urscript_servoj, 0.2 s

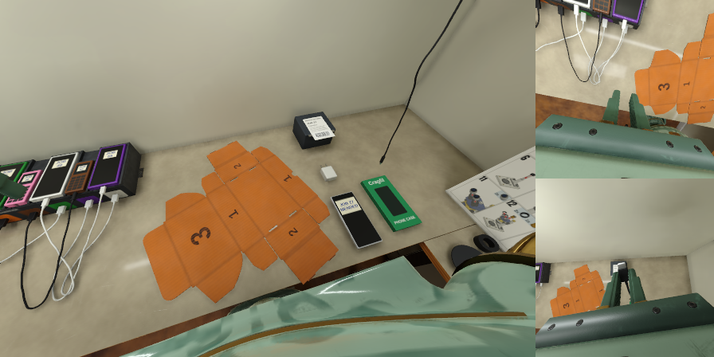R joints 147 51 -81 57 143 -137 51, 543 -450 1337, 56 9 -82, 16 -99 0, 15. L joints 141 70 -111 120 149 -119 90, 413 325 1035, 1 -1 -100, 0 -100 1, 18. Torso joints 245. Base. Camera 175 -20 1267, 54 -16 -83, -28 -96 0
servoj([2.5607, 0.8886, -1.4129, 0.9864, 2.4953, -2.3882, 0.8927]) # right
rq_move(221) # right
servoj([2.4606, 1.2138, -1.9428, 2.1021, 2.6058, -2.0738, 1.5714]) # left
rq_move(214) # left
set_torso([0.245])
set_base([0.000, 0.000, 0.0000])

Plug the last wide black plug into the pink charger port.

rq_move(237) # right
set_base([0.000, 0.000, 0.0003])
